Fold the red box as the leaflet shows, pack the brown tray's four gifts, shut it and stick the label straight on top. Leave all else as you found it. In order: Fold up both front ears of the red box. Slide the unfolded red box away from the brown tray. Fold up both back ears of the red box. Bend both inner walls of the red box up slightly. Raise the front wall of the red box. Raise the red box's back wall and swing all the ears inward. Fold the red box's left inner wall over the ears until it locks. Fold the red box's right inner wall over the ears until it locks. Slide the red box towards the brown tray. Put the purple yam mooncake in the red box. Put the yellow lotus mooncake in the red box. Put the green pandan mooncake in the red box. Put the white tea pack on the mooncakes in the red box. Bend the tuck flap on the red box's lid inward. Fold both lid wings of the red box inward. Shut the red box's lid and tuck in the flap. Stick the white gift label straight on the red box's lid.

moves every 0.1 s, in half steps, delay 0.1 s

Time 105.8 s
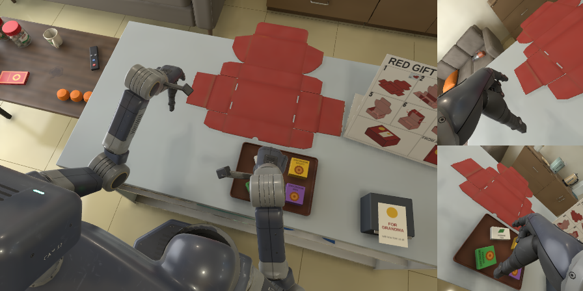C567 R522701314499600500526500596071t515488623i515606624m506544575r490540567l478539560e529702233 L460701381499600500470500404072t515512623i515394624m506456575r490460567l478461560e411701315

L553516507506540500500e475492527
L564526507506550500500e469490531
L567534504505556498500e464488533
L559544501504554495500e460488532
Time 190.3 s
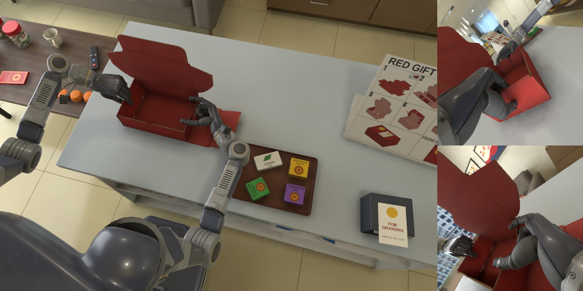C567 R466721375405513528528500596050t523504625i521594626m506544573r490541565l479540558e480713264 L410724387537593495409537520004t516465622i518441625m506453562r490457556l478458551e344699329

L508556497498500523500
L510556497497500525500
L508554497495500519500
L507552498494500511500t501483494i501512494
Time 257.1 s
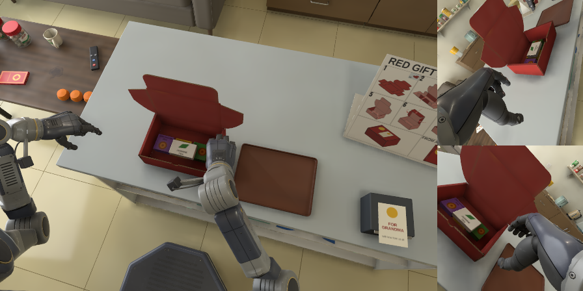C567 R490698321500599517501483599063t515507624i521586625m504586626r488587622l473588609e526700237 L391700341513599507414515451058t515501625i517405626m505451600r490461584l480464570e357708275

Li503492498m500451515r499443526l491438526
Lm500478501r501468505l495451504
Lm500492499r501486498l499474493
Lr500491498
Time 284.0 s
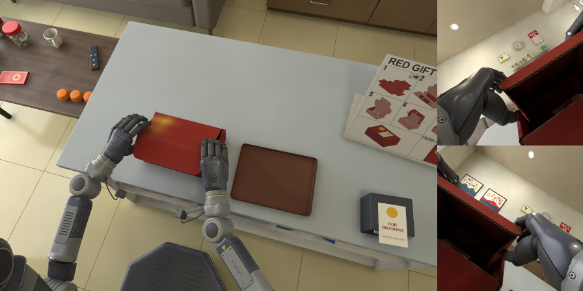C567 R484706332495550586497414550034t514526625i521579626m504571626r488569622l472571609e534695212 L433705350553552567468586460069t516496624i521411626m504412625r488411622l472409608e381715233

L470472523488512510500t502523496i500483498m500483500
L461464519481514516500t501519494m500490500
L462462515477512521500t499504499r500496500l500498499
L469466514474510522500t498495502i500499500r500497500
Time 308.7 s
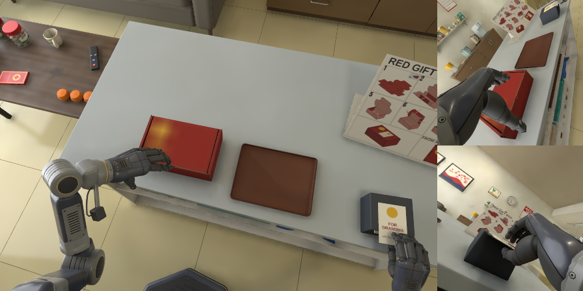C567 R612719267516546588509411545016t515530624i521562625m504560625r488562621l472564610e541703173 L444696309518598509413520455096t515512623i521394624m504394625r488393622l472396602e399712251

Rt500503500i500496500m500496500r500495500l501494500
Rt500503500i500496500m500495500r500495500l501493500
Rt500503500i500496500r500495500
Rt500503500i500495500m500495500r500495500
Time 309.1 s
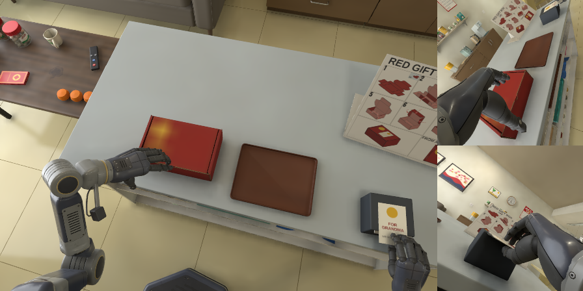C567 R612719267516546588509411545008t515533624i521558625m504555625r488556622l473556610e541703173 L445696309518598509413520455096t515512623i521394624m504394625r488393622l472396602e399712251

Rt500504500i500495500
Ri500495500
Rt500501500i500499500r500496500l500496500
Rt500505498i500498498m500497498
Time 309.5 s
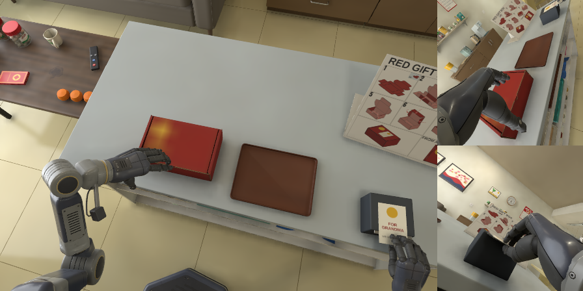C567 R612719266516545588509411545001t515536624i521552626m504552626r488551622l473553610e541703173 L444696309518598509413520455096t515512623i521394624m504394625r488393622l472396602e399712251

Rt501510496i499495497
Rt501512496m500496498r500498499
Rr500497499
R498494499
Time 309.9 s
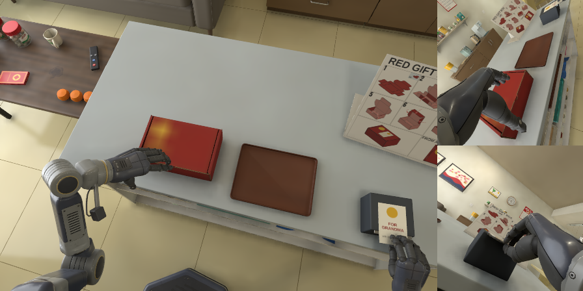C567 R612719267516545588508411545000t515538623i520552624m504552625r487550622l473549610e541703173 L444696309518598509413520455096t515512623i521394624m504394625r488393622l472396602e399712251

R499482504500500500500m501495498r501497498
R500472506r501496498
R501466509i500496499
R500464511r500498499
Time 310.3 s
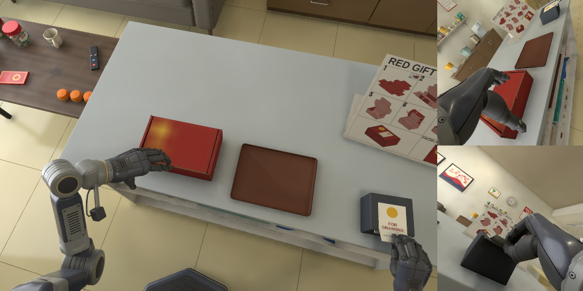C567 R612715268516545588508411545000t515539623i520551624m504551625r488548621l473549610e541703172 L445696309518598509413520455096t515512623i521394624m504394625r488393622l472396602e399712251

R499464513
R499462513t501507498i500495498
R501462513t501508498m500496498e513488494
R500460511
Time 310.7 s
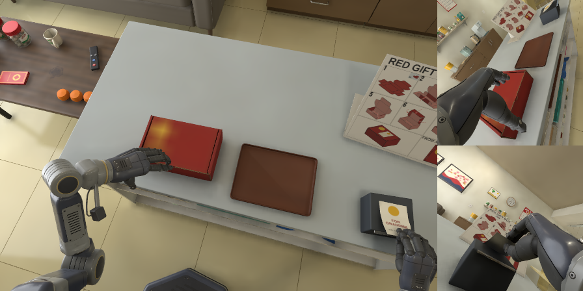C567 R613708270516546587509411545000t515540623i521551625m505550625r488547620l473549610e542702172 L445696309518598509413520455096t515512623i521394624m504394625r488393622l472396602e399712251

R499456504
R498448499
R497440497
R498444495
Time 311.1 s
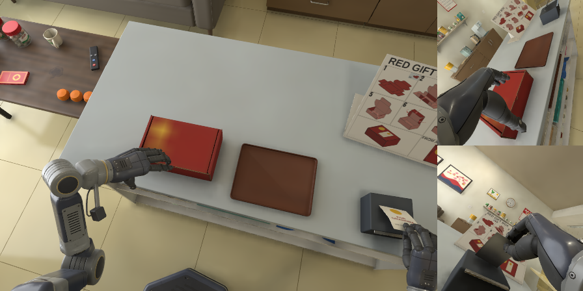C567 R613699272516546588509411545000t515540623i521551625m504551625r488547620l473549610e544700170 L445696309518598509413520455096t515512623i521394624m504394625r488393622l472396602e399712251

R496454494
R498468495e509490488
hold
hold
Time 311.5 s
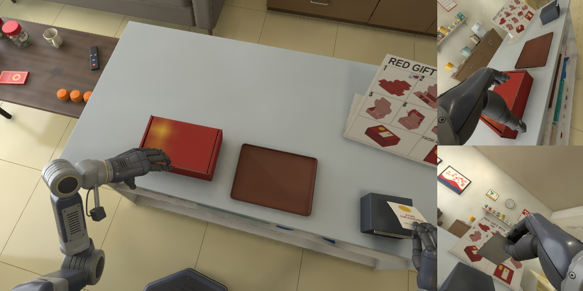C567 R613689271516546587509411545000t515540623i521551625m504551625r488547620l473549610e546698167 L444696309518598509413520455096t515512623i521394624m504394625r488393622l472396602e399712251

R496498499
Ri499493498m500495498
hold
hold
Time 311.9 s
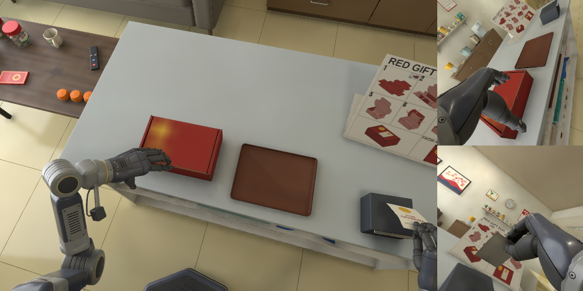C567 R613689271516545588509411545000t515540623i521551625m504550625r488547620l473549610e546698167 L445696309518598509413520455096t515512623i521394624m504394625r488393622l472396602e399712251

R475498510t501510497m500495498 Lt500496501i500504501m500504500r500504500l500503502
R450500519 Lt500489501i500512501m500512500r500512500l500509504
R425500527e464526495 Lt500486501i500513501m500512500r500512500l501509504
R412500535503502499500e457528494 Lt500487500i500511500m500512500r500512500l501507503
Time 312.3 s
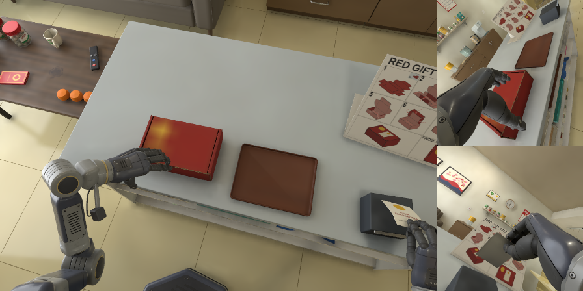C567 R608689273516546588509411545000t515539624i521551625m503549625r488547620l473549610e543700167 L445696309518598509413520455092t515507624i521401626m504399625r488399622l472400605e399712251

R407500537e456530498 Lt500489500i500511500m500512500r500512500l500508503
R405500536e457528501 Lt500488500i500511500m500512500r500512500l500515502
R405500536e458524503 Lt500487500i500511500m500512500r500512500l500516501
R407500537e459520506 Lt500489500i500511500m500512500r500511500l500511500
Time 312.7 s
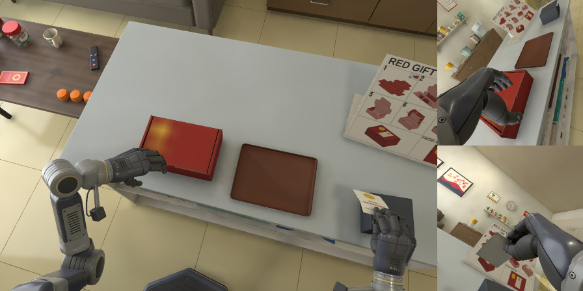C567 R589689281517545588509411544000t515539624i521551625m503549625r488547620l473549610e534706166 L444696309518598509413520455059t515490624i521416626m504416625r488416622l472414609e399712251

R407500535503500499500e463518507 Lt500499500i500502500m500501500r500506500l500503500
R407502535e465518508 Lt501491498i500506499m500503499r500504500l500502500
R407502537e466516511 Lt500501500i500502500m500501500
R407500537502500501500e470512512 Lt500493499i500506499m500504499
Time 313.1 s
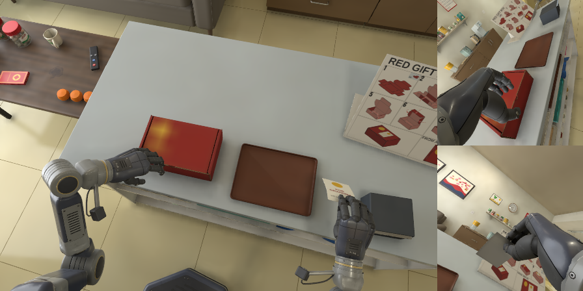C567 R566690291518544588508410543000t515539624i521551625m503549625r488547620l473549610e523711168 L444696309518598509413520455038t516479624i521427625m504425625r488426622l472424609e399712251

R407500535e473512513 Lt499501501i500501500m500502500
R407502535e474512518 Lt500494500i500503500
R407500537503502499500e472510522 Lt500502501i500498501
R407500537e468510527 Lt500502500i500498500
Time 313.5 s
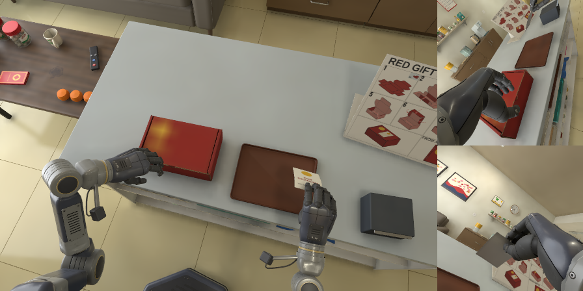C567 R546690299518543589509410542000t515539624i521551625m503549625r488547620l473549610e517714171 L444696309518598509413520455033t515476624i521430625m504427625r488427622l472425609e399712251

R407502537e457512533
R407500535e462510533
R407500535502500501500e489504530
R408500533503502499500e521496534
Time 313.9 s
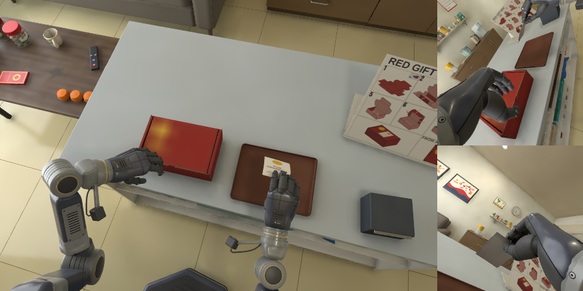C567 R526691308519543588509410542000t515539624i521551625m503549625r488547620l473549610e511715178 L444696310518598509413520455037t515479624i521427625m504427625r488427622l472425609e399712251

R407498535
R407500535502500501500 L499500502
R407500537502500501500t500510496m501495497 L495502524499504502500
R405500536 L490504550499508504500
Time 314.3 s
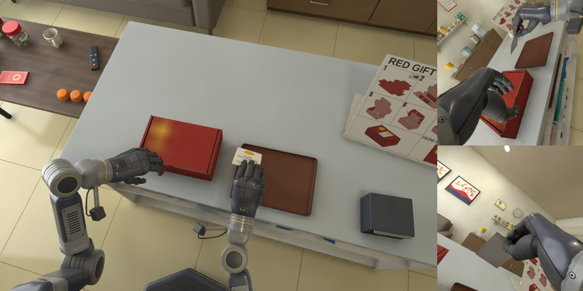C567 R509691315520541589509409540000t515539624i521551625m503549625r488547620l473549610e517714186 L444696310518598509413520455037t515479624i521427625m504427625r488427622l472425609e399712251

R405500536503500499500 L485506573497510507500
R405500536e501474588 L483508590496512509500
R405500536502500501500e489470590 L482508598496514509500
R407500535502502501500e473470588 L482508598499514508500
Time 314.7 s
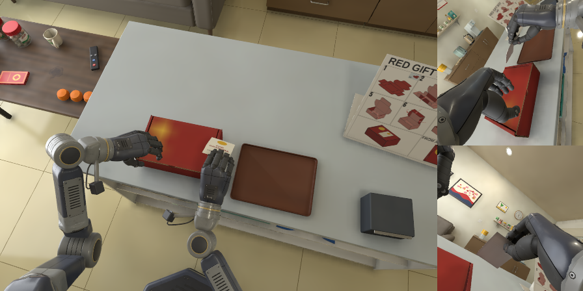C567 R486692325521540589509408539000t515539624i521551625m504549625r488547620l473549610e519708208 L441698328513599505408514463037t515479624i521427625m504427625r488427622l472425609e397703268

R408500533e460470583 L483508596499514508500
R411500532e452468576 L482506592499514508500
R424500527e454470559 L485504578499510508500
R443498519 L491504557500508506500
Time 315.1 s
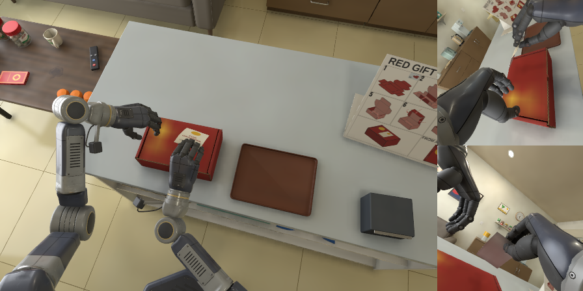C567 R466692333522539589509408538000t515539624i521551625m504549625r488547620l473549610e509701224 L437700349507600501404507473037t515479624i521427625m504427625r488427622l472425609e396690282

R471498508 L496502528
hold
hold
hold
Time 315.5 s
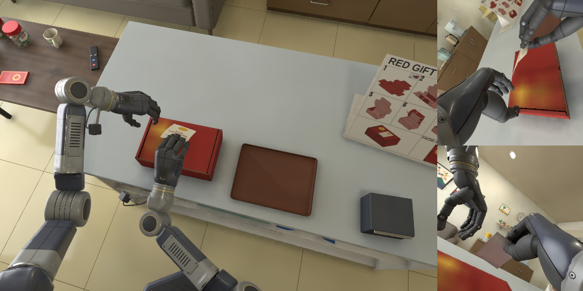C567 R461692335522540589509408538000t515539624i521551625m504549625r488547620l473549610e507700227 L435701354505600501403505476037t515479624i521427625m504427625r488427622l472425609e396687285

hold
hold
R501500496 L503498497
R504500495 L505498498
hold
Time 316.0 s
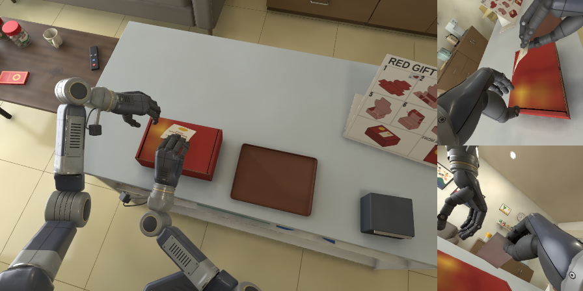C567 R461692335521540589509408539000t515539624i521551625m504549625r488547620l473549610e507700227 L436701354505600501403505475037t515479624i521427625m504427625r488427622l472425609e396687284

hold
hold
R508516514500496500500
R513534527500492500500
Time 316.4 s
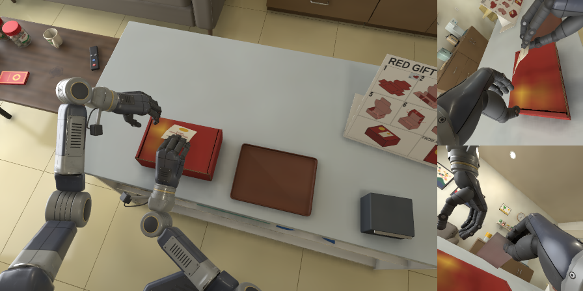C567 R461693335521540589509408539000t515539624i521551625m504549625r488547620l473549610e507700227 L436701355505600501403505475037t515479624i521427625m504427625r488427622l472425609e396687285

R512538519
R507532505502498501500
R500530494
R498530489
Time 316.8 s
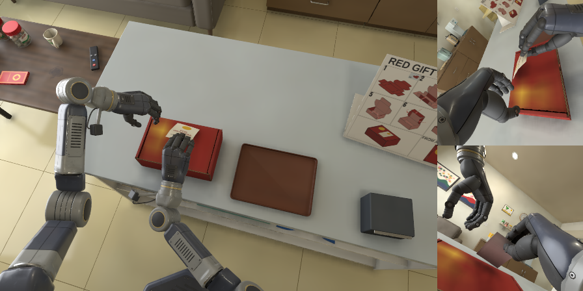C567 R463701339518539590508408538000t515539624i521551625m504549625r488547620l473549610e507700227 L436701355505600501403505475037t515479624i521427625m504427625r488427622l472425609e396687285

R494530481
R494526476t499509497i500493497m501496498e503506493 L503498497
R498518482e504502495 L517498496500504500500
R502510490 L530498494501508503500
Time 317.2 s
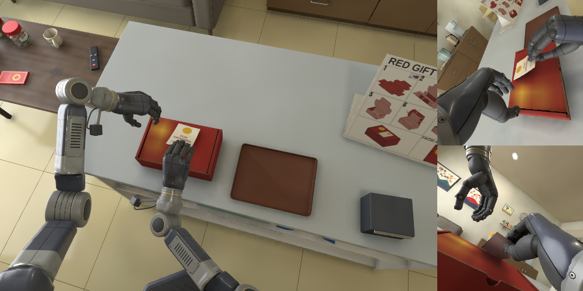C567 R462707336518539590508408538000t515539624i521551625m504549625r488547620l473549610e507701225 L436701355505600501403505475037t515479624i521427625m504427625r488427622l472425609e396687285

R500506494 L535498492501510503500
R500506494 L535498492499510502500
R500506496 L535498492499512502500
R500506496 L533500491499512502500
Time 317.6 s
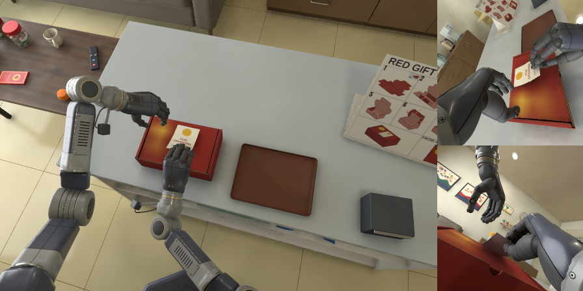C567 R462709335518539590508408538000t515539624i521550625m504549625r488547620l473549610e507701224 L444701354504600500402504483037t515479624i521427625m504427625r488427622l472425609e400684286

R500504494 L535500492501510503500
R500504494 L535500492501510503500
R502506494 L535500492499510502500
R500506494 L534500494500510500500
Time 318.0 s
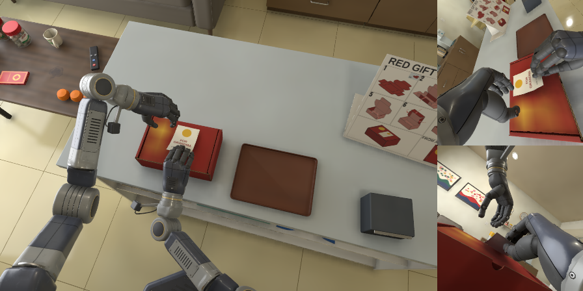C567 R461710334518539590508408538000t515539624i521550625m504549625r488547620l473549610e506702224 L450701352502600500400502490037t515479624i521427625m504427625r488427622l472425609e403683287

R500506496 L535502492500510500500
R500506496 L535504492501508503500
R500506494 L534506494501508503500
R500506494 L533508493500508500500
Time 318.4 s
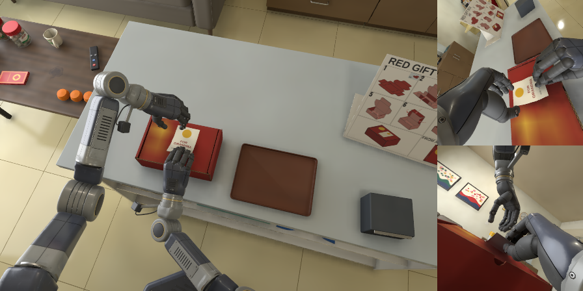C567 R461712334518539590508408538000t515539624i521550625m504549625r488547620l473549610e506702224 L458702351501600500400501497037t515479624i521427625m504427625r488427622l472425609e407681289

R501504496 L531512492500508500500
R501502496 L526520495499506502500
L519538501
L511554506
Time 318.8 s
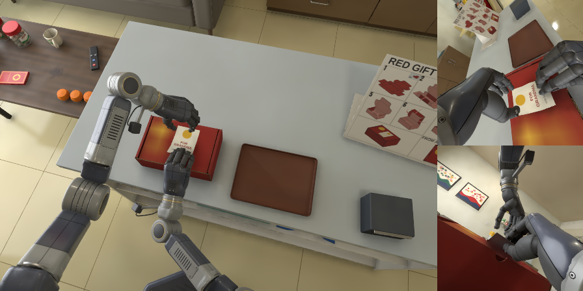C567 R461713333518539590508408538000t515539624i521550625m504549625r488547620l473549610e506702223 L464705351500600499400500503037t515479624i521427625m504427625r488427622l472425609e410679289

Rt500510497m500495497 L504554506
L501540498503500499500
L496520481
L493516467
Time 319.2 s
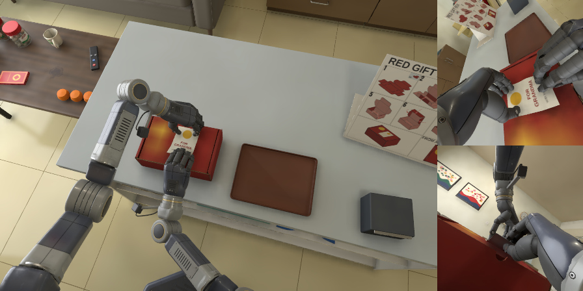C567 R461713333518539590508408538000t515539624i521550625m504550625r488547620l473549610e506702223 L465715352501600500400501503037t515479624i521427625m504428625r488427622l472425609e411683287

R501500498 L491514462
L491514462m500500501
L493514474t505501501
Li500500501
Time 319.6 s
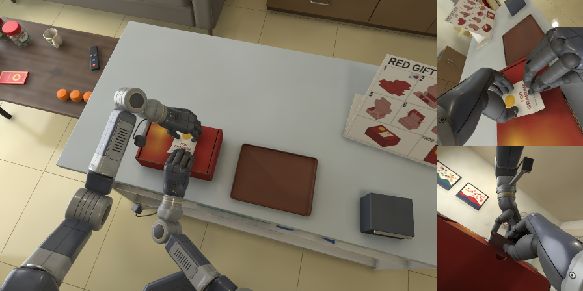C567 R461714333518539590508408538000t515539624i521550625m504550625r487548621l473549610e506702223 L464715347501600501400501503035t511478624i521428625m504427625r488427622l472425609e409687284

Lt507502501
L497514490t508502501
Rt500499500i500503500m500503500r500503501l500502500 Lt508502501
Rt500501500r500503500
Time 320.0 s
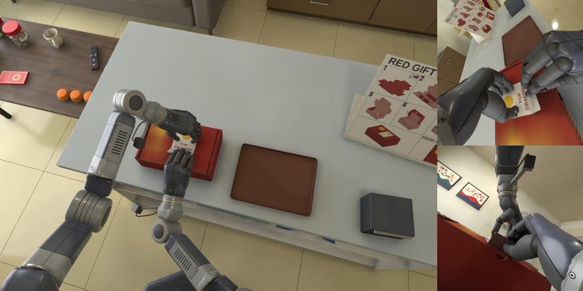C567 R461714333518539590508408538000t515538624i521550625m504550625r487549621l473549610e506702223 L464715346501600501400501503035t513478624i521428626m504428626r488427622l472425609e409688283

Rt500501500m501503500r500503500l500502500 Lt505502501
Ri499503500m500503500r500503500l500502500
Rm500503500r500503500l500502500 Lt503502501
Ri500503500m500503500r500503500l500502500
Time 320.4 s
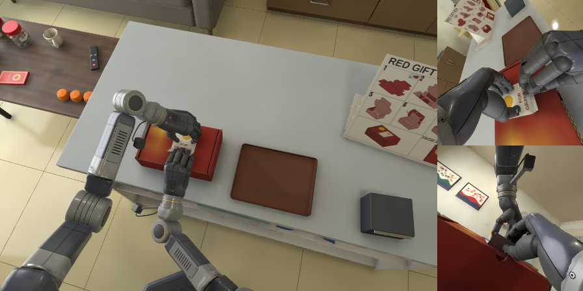C567 R461713333518539590508408538002t515537625i521554625m504554625r487553622l473552610e506702223 L464715346501600501400501503036t517478625i521428626m504428625r488427622l472425609e409688283

Ri501503500m500503500r500504501l500503500 Lt502503500
Rm500504500r500504501l500503500 Lm500499500
Ri500503501m499504501r499504501l500503500
Ri500504500m499505501r499504501l500504501 L497514492i501499499
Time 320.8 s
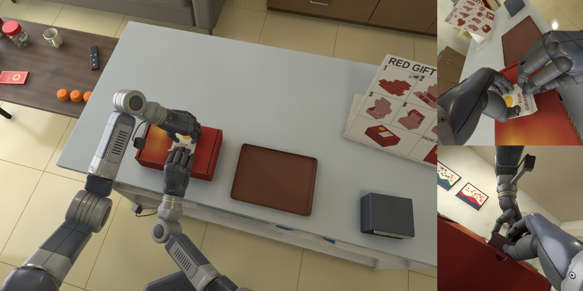C567 R461713333518539590508408538005t515537625i521557625m504557625r487557623l473555610e506702223 L464715346501600501400501503036t517479625i521428626m504428625r488427622l472425609e409688283

Ri500504500m500505501r499504501l500505501 Lt501502500
Ri500504500m500505501r500504500
Ri501506501m500505501r500504500l500503500
Ri501506501m500505501r500504500l500503500 Lt500498500
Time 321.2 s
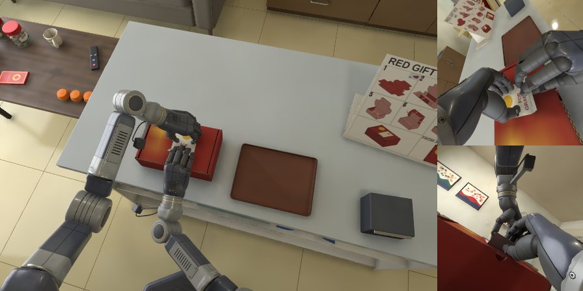C567 R461713333518539590508408538010t515537625i521562625m504564626r486563623l473561611e506702223 L464715345501600501400501503037t516479624i522427625m504427625r488427622l472425609e409688283

Ri501506501m500505501r499505501l500503500 Lt500493499i499503500m500501500
R500498496i500506501m500505501r499505501l500504500 L498516495t500491499i499504500m500502500
R500498494i500506501m500504501r499505500l500504500 L498518495
R499498491m499504500r499504500l500504500
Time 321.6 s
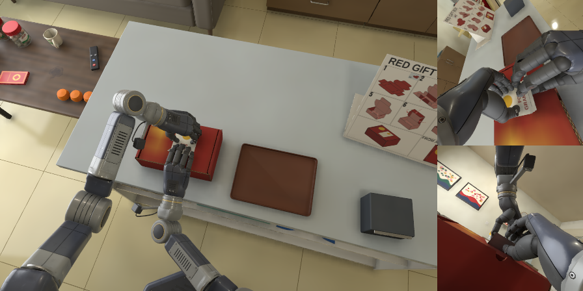C567 R461713333518539590508408538019t515536625i522571627m504571628r485569624l473565611e506702223 L464715345501600501400501503034t515477624i521429625m504428625r488427622l472425609e409688283

R496498481m499504500r499504500l501504500 Lt500495499i500501500
R494496470r500503500l501504500 Lt500497500
R490492460m500502500r500502500l501504500 Lt500499500i500499500
R487492455l501503500 L500518496t498500500m500499500
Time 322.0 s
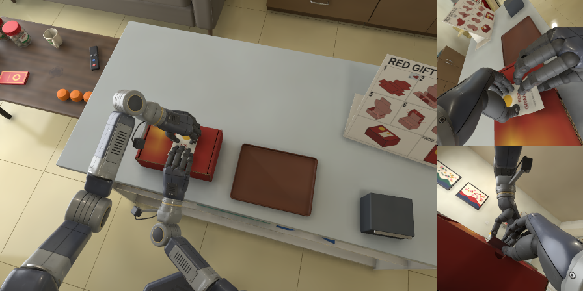C567 R461714329518539590508408538026t515533626i522573627m503575628r484574624l473570611e507705220 L464715345501600500400501504030t518475624i521431625m504430624r488427622l472425609e409688283

R491494469l500503499e508508486 Lm500498501
R494494483e506502496 Lt496503501
R495494492500498500500l500503500
Rl499505500 Li500497501
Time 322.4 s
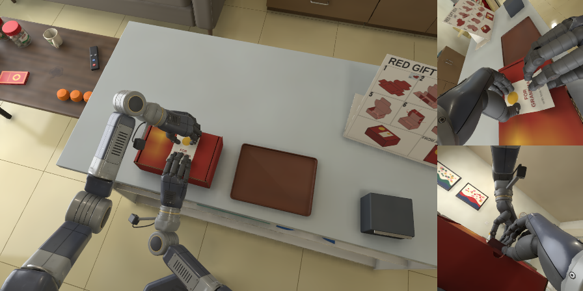C567 R460713325518539590508408538027t515532626i522573627m503576628r484574624l474574610e508705218 L464715345501600500400501503029t519474623i521431624m504430624r488427622l472425609e409689283

hold
R497496490 Lt496504501
R498484471l500503499 L497518490499504502500
R503470448 L495516479499506502500
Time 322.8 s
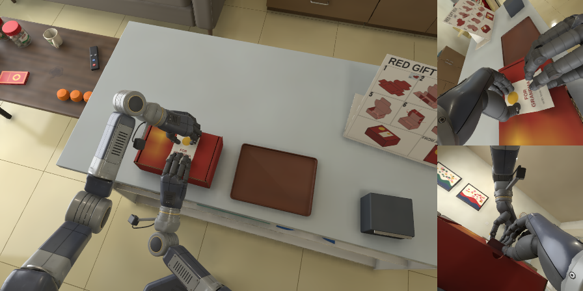C567 R460713324518539590508408538026t515533626i522573627m503576628r484575624l473578610e508706218 L464715345501600500400501503029t519474624i521431625m504430624r488427622l472425609e409688283

R518456424 L494514470500506500500
R537446409e525536396 L495512464
R555446416e505536374 L493514463499502502500
R569452432e458534347 L490520464
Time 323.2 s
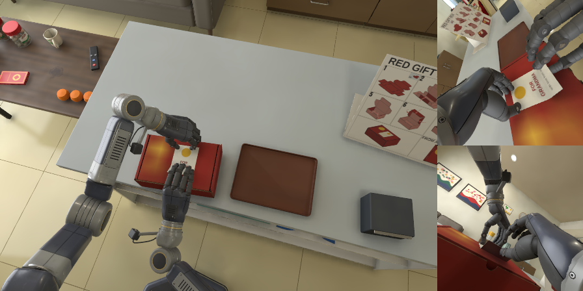C567 R465705309517539590507408539031t518528627i522573627m503576628r484575624l472579609e512714195 L464714338501600500400501507031t519474624i521428625m504428625r488427622l472425609e407693280

R586462449 L489516462
R594470461i500503499m501501499r501501499e375502362 L485516456
R588480471i499503499m501503499r502503499 L483516455
R572494480 L482514457
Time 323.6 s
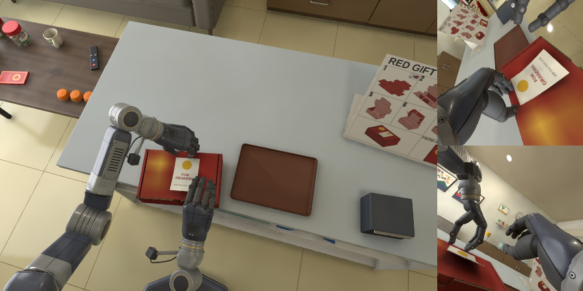C567 R481697300518539590508408538021t515538624i522574627m503576628r485575624l472580609e495716171 L462715332501600501400501508032t512475624i521428625m504428625r488427622l472425609e406697276

R549498491500502500500i499502499m500502499r502503499 L487500467
L492480482
Rm500500499 L484456496500498500500
Rm500499499r500499499 L468440505501494498500t500502500m500499500
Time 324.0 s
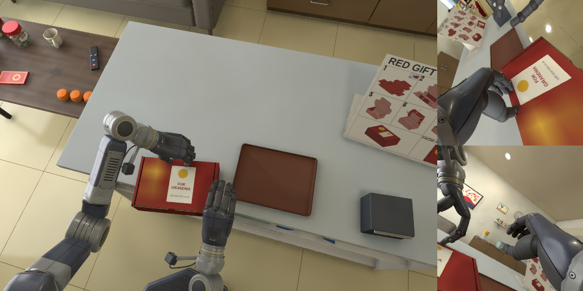C567 R491697298518540590508408539024t515538624i521577625m504579626r487579622l473580609e489715165 L459712326500600500400500508035t515478624i521428625m504428625r488427622l472425609e404699274

Rr500499499 L446444512501488496500t500501500e475486514
L426454519500482494500
L412466522500480494500
L409474525501480492500
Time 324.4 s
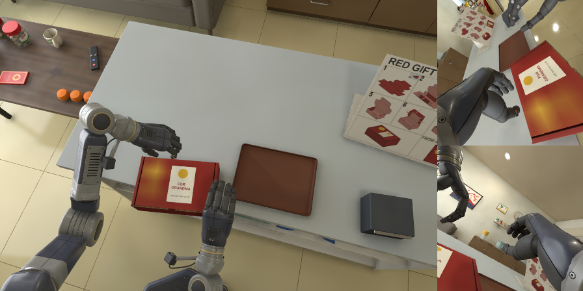C567 R491697297518539590508408539024t515538624i521577625m504578625r488578621l473580609e489715165 L446701330504600501400504497036t515479624i521428625m504427625r488427622l472425609e398697275

L409480525501478492500
L408484523500478494500
L408488523500480494500
L408490523500480494500
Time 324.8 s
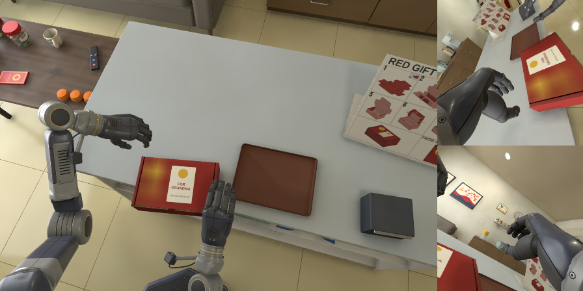C567 R491697298518539590508408539024t515538624i521577625m504578625r488578621l473580609e489715165 L426697336510600502402510481036t515479624i521428625m504427625r488427622l472425609e391696275

L420492519502482494500
L439494515501484496500
L465496508501490498500
L487496501
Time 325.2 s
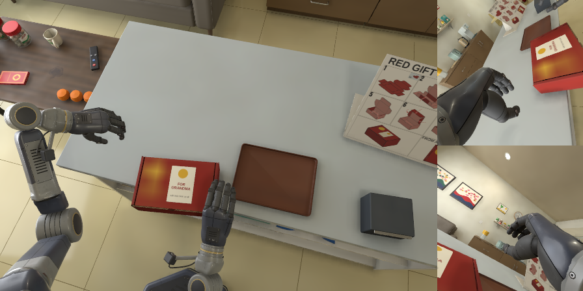C567 R491697298518539590508408539024t515538624i521577625m504578625r488578621l473580609e489715165 L410696340514599504406514469036t515479624i521428625m504427625r488427622l472425609e386695274

hold
hold
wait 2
R501498496
R501496496
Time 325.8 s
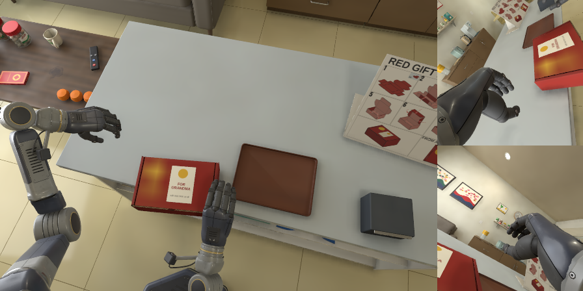C567 R491697298518539590508408539024t515538624i521577625m504578625r488578621l473580609e489715165 L410696340513599504406514469036t515479624i521428625m504427625r488427622l472425609e386695274

hold
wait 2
Lt501502501i500497501m500502499
Lt500510502i498488502m501513492r500508496l501503500
Lt500521501i496477501m501527473r501526481l503517494
